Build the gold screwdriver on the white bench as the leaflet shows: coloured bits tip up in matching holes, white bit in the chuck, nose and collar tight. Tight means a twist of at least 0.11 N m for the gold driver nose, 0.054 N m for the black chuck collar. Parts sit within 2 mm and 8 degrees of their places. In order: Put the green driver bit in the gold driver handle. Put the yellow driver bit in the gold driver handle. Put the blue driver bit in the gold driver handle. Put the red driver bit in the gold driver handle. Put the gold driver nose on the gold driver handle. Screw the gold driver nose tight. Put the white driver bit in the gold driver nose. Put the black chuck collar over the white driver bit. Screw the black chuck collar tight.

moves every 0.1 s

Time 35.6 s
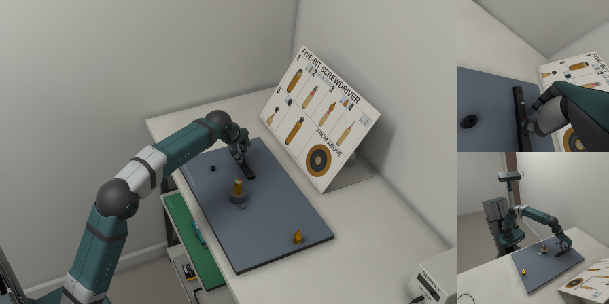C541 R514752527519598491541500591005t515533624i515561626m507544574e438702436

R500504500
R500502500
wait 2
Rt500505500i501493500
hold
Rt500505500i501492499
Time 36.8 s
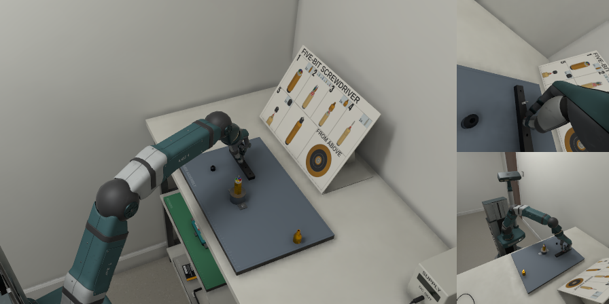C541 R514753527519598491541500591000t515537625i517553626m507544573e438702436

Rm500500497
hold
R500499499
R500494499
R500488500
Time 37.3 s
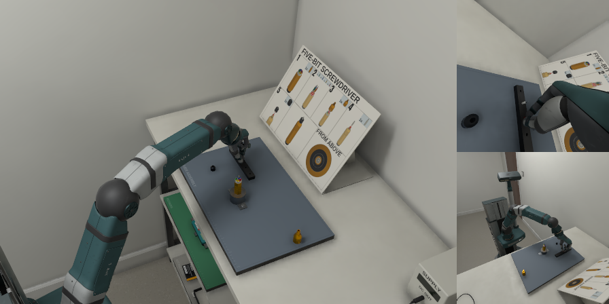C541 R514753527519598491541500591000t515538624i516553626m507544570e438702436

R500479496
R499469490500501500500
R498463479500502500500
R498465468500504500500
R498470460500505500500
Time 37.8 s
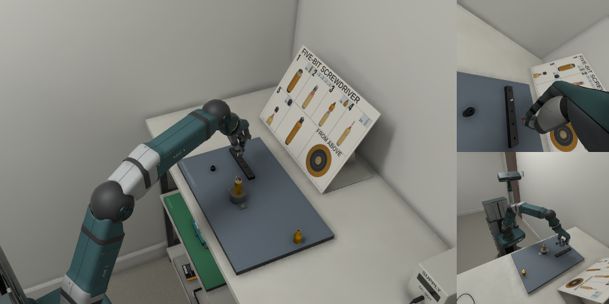C541 R513737519519598491544500590000t515538624i516553626m507544570e435699431

R497475455500505500500
R498481454500506500500
R498486454499506500500
R498492460499505501500
R499495468499504500500
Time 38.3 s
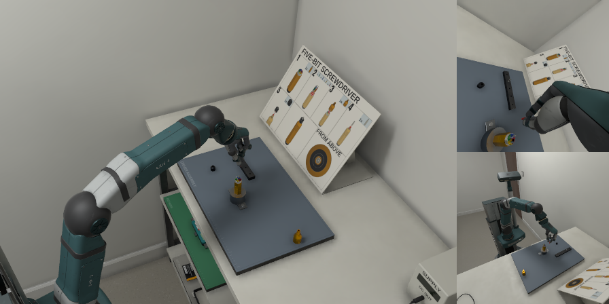C541 R511728497518598489553500585000t515538624i516553626m507544570e425693417

R500499477500503500500
R501501484500502500500
R501502491
R501502496499501501500
Rt502505499i501495499
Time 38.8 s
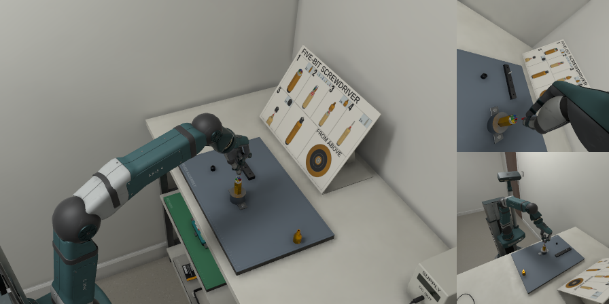C541 R511728489518598488556500583000t515538624i516553626m507544570e422692413

hold
hold
hold
hold
hold
hold
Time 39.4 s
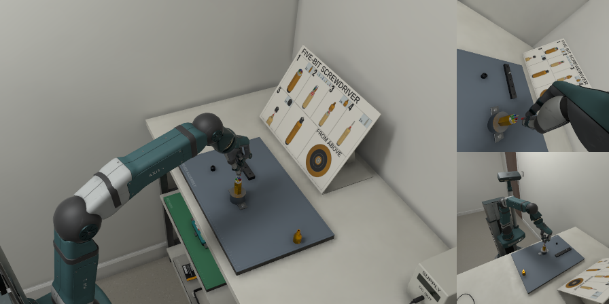C541 R511728489517598488556500583000t516537625i517552626m507544570e422692413

hold
R500502500
R500504500
R501507500
R501508500
R500507500
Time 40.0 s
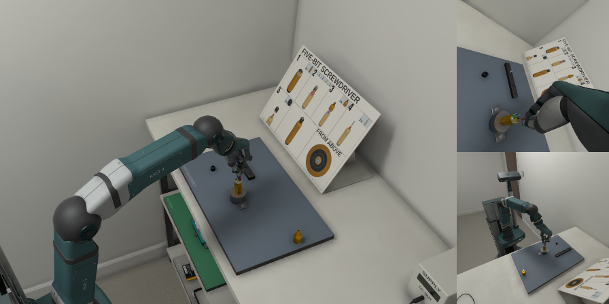C541 R511731489517598488556500583000t516537625i517552626m507544570e422692413

R499505500
R500504500
R500503500
R500502500
R500502500
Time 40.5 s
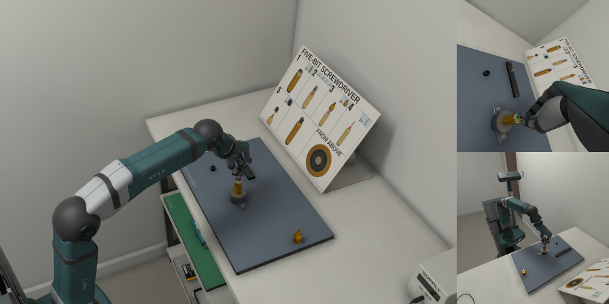C541 R511733489517598488556500583000t516537625i517552626m507544570e422692413

hold
R500502500
hold
R500501500
hold
hold
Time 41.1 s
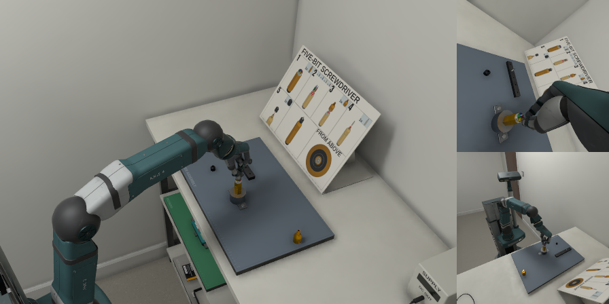C541 R511734489517598488556500583000t516537625i517552626m507544570e422692413

Rt500505499i500498499
Rt500502500i500499500
Rt500499500i500501500
Rt500497500i499504501
Rt500496499i499506500
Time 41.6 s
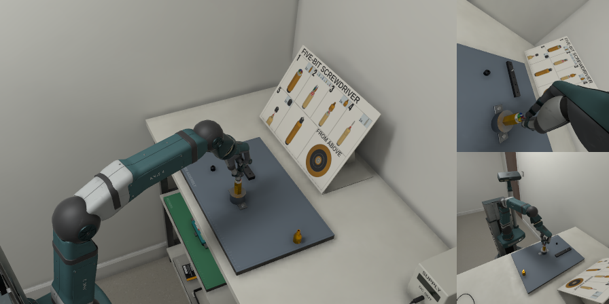C541 R511734489517598488556500583000t516535626i517551626m507544570e422692413

Rt500484499i498521500m500500502
Rt500486499i499521499m500500503
Rt500492500i500515499
Rt500499500i500505499
Rm499500501
hold
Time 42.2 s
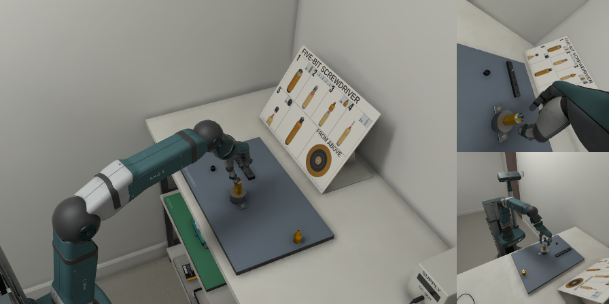C541 R511734489517598488556500583021t516522625i516571625m506544573e422692413

R500499500
R500496500
R502490498501502501500
R506486495502506502500
R517487484503510503500
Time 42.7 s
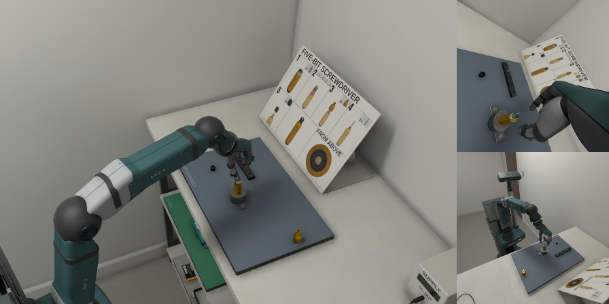C541 R513729488515598489560500580021t516522625i516571625m506544574e422692413

R527492473503513503500
R534498466502515503500
R537502463502515502500
R538507462503515502500
R538509462503516502500
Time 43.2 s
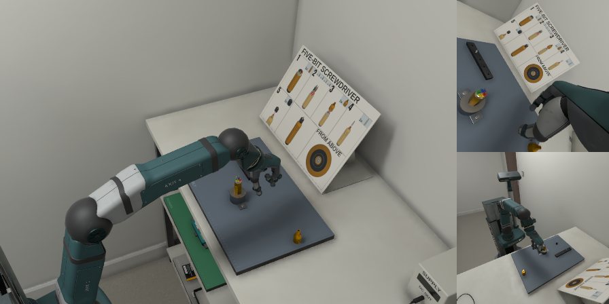C541 R530730471507599491579500561021t516522625i516571625m506544574e428693413

R537512462503515502500
R537514462503514502500
R534515464503513501500
R530517468503512501500
R522518476503511501500
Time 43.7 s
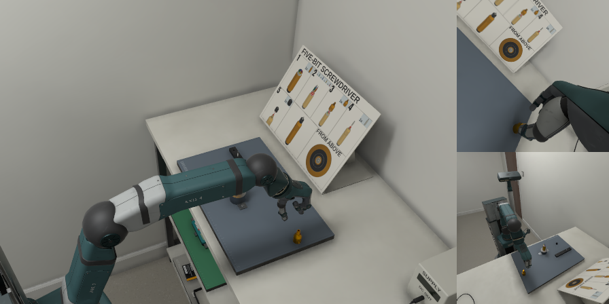C541 R545737456502600495591500542021t516522625i516571625m506544574e437695412

R515517483503509501500
R509513489503507501500
R505508493503506501500
R502505497
hold
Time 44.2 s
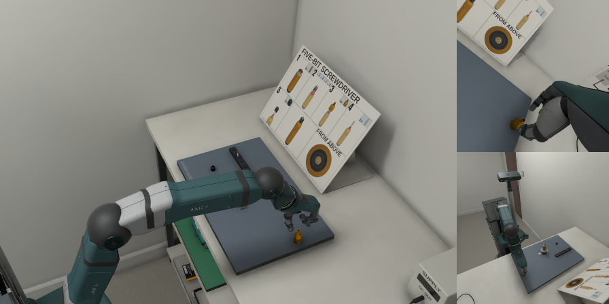C541 R549743451500600500595500530021t516522625i516571625m506544574e439696412

hold
hold
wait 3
R500503500
R499507500
R499513500
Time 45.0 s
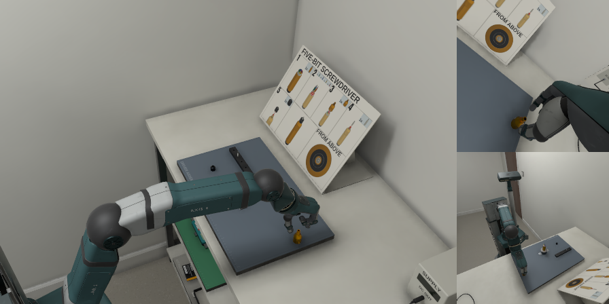C541 R549744451500600500595500530021t516522625i516571625m506544574e439696412

R500516500
R500518500
R500517500
R500513500
R500510500
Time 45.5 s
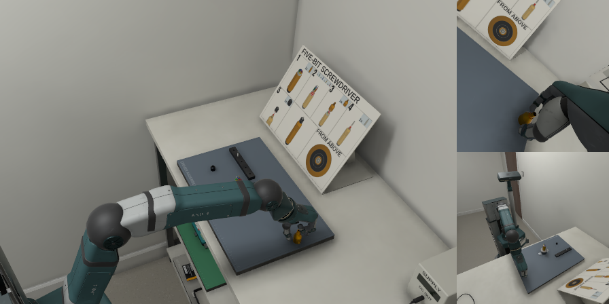C541 R549753451500600500595500530021t516522625i516571625m506544574e439696412

R500506500
hold
hold
R500500500
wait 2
Rt500506500i500496500
hold
Rt499506500i499496500
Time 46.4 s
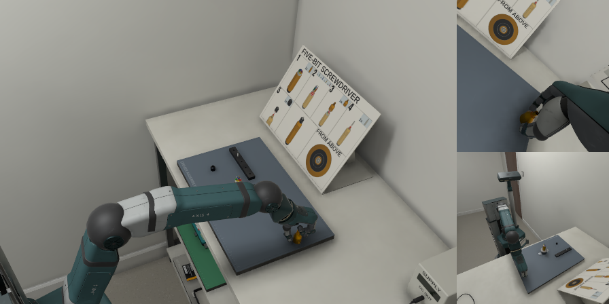C541 R549754451500600500595500530017t516525625i516569625m506544574e439696412

Rt499505500i499496500
Rt500505500i500496500
Rt500505500i500495500m500500501
Rt500502499i500498499
Rt501505498i501495498m500500499
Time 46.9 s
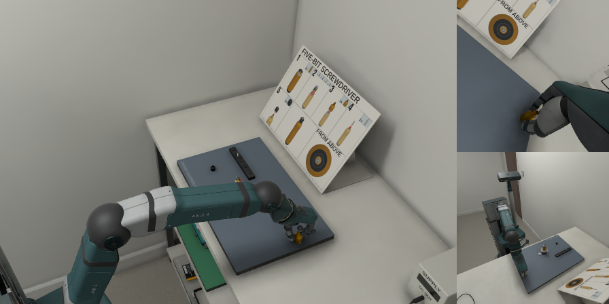C541 R549754451500600500595500530009t515530625i515565625m506544574e439696412

Rt501507498i501493498m500500497
Ri501494499
Rm500500497
Rm500500497
Rm500500497
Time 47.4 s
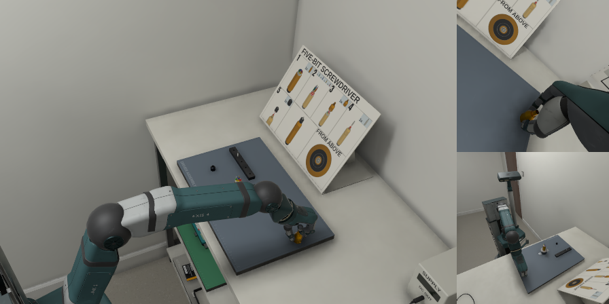C541 R549754451500600500595500530009t515531624i516565625m506544570e439696412

hold
Rm500500497
hold
R500498500m500500497
R499493500
R499487501
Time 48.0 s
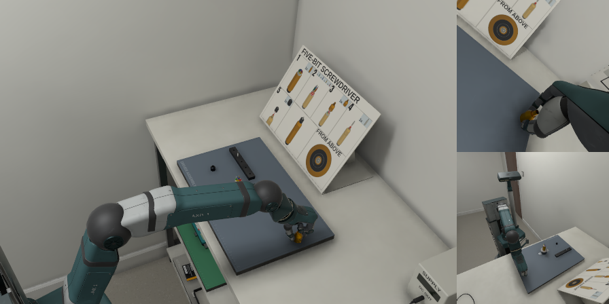C541 R549753451500600500595500530009t515531624i516565625m506544565e439696412

R494478506500499500500
R487469513500497500500
R478465521500495500500
R472468527500493500500
R467473532500491500500
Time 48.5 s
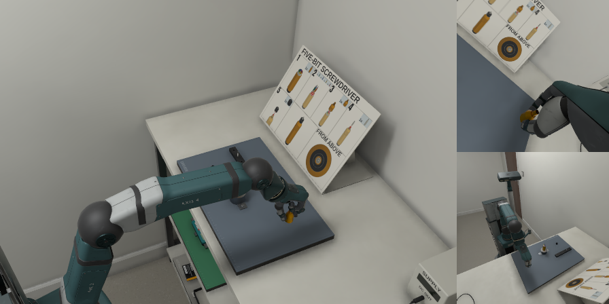C541 R543740457500600500594500535008t515531624i516565625m506544565e433694412

R465478535500491500500
R463481537500490500500
R462485538500490501500
R462488538500490501500
R463491538500490500500
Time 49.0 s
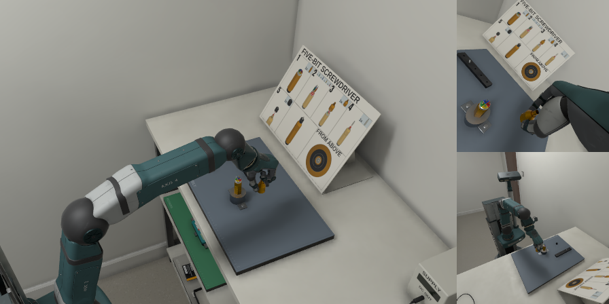C541 R525730474500600500586500551008t515531624i516565625m506544565e426693412

R466494534501491500500
R472497528500492500500
R480500520500495501500
R487502514500497501500
R492502508500498500500
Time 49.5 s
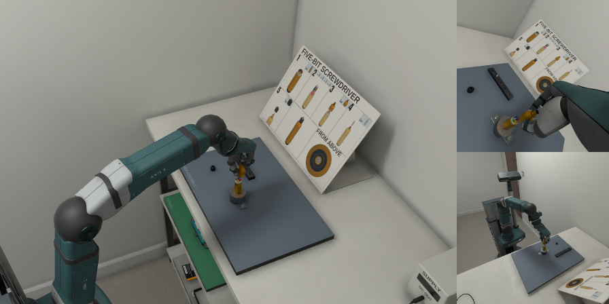C541 R511728488500600500578500563008t515531624i516565625m506544565e422692413

R496502504
hold
hold
hold
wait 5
R500502500
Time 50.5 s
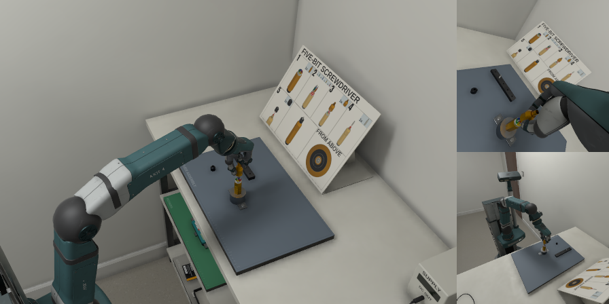C541 R510729489500600500577500564008t515531624i516565625m506544565e422692413

R500504499
R500507499
R500508499
R500509500
R500507500
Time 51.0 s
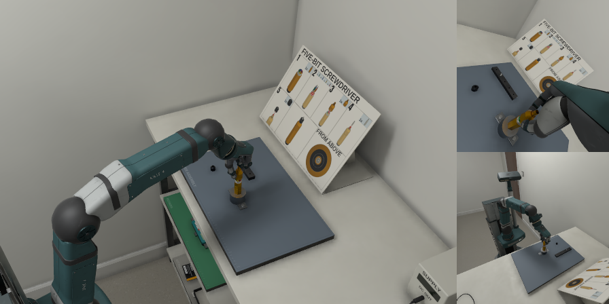C541 R510732489500600500577500564008t515531624i516565625m506544565e422692412

R500505500
R500504500
R500503500
R500502500
R500502500
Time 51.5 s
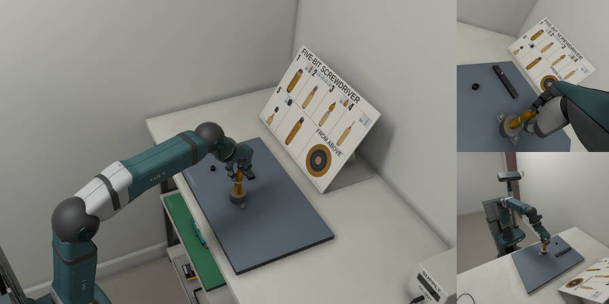C541 R510734489500600500577500564008t515531624i516565625m506544565e421692412

hold
hold
hold
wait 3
R499501499t501510497i501489497
R499502499t501515495i502484495
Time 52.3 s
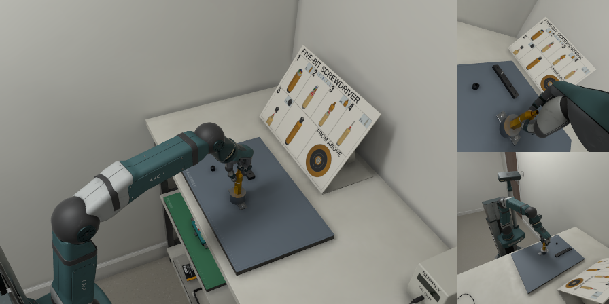C541 R509735489500600500577500564008t515531624i515565625m506544565e421692412

Rm500501499
R501501501t501513496i502486496m500501498
Rt501508498i501491498
Rt501506499i501493498
Ri502491498
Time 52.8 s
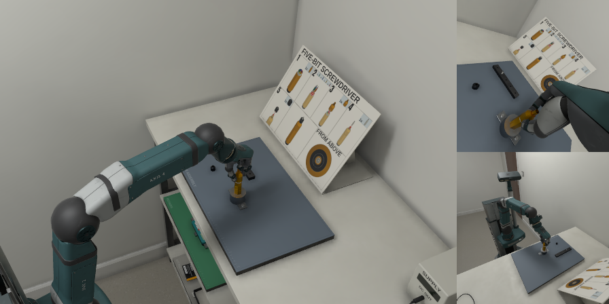C541 R510735489500600500577500564008t515531624i515565625m506545563e421692412

Rt501509497i502490497
Rt501509498i501492498
Rt501515496i502486496m500500501
Rt500501499i500499499m500500502
Rt500495500i501505500m500500503
Rt496495500i504504500
Rt490499500i509501500m500500502
